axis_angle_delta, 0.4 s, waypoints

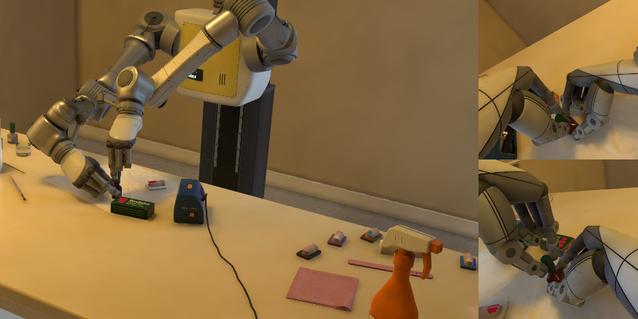R 733 100 21, -50 63 -59, 78 63 0, 6, tips 16 36 133, 17 68 135, 7 48 67, -11 46 60. L 732 102 64, 1 0 -100, -91 -42 0, 3, tips 16 -36 134, 17 -65 136, 7 -47 80, -11 -44 71. Camera 1950 1024 637, -85 -41 -32, -46 88 8

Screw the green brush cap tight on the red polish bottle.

right position: 0.0 0.0 -0.3; rotation: -0.91 0.37 -0.17 0.3; gripper: 0.0; thumb: 0.1 3.2 -1.4; index: 0.6 -3.4 -1.7; middle: 0.0 0.0 0.0; ring: 0.0 0.0 0.0
left position: 0.0 0.0 0.0; rotation: 0.01 0.00 -1.00 45.3; gripper: 0.0; thumb: 0.2 -2.5 -0.9; index: 0.5 2.7 -1.2; middle: 0.0 0.0 -0.5; ring: 0.0 0.0 -0.5
